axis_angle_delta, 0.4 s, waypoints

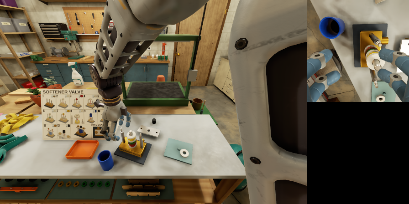R 630 340 184, 0 1 -100, 95 -32 0, 72, tips 18 -48 147, 18 40 142, -18 41 143, -18 -38 140. Camera 288 190 551, 84 0 -54, 0 -100 0

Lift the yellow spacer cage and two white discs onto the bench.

position: 2.8 -3.9 -2.7; rotation: -0.77 -0.63 -0.09 0.2; gripper: 5.1; thumb: 0.0 1.2 -1.2; index: 0.0 -0.8 -1.2; middle: 0.0 -0.9 -1.2; ring: 0.0 0.6 -0.9
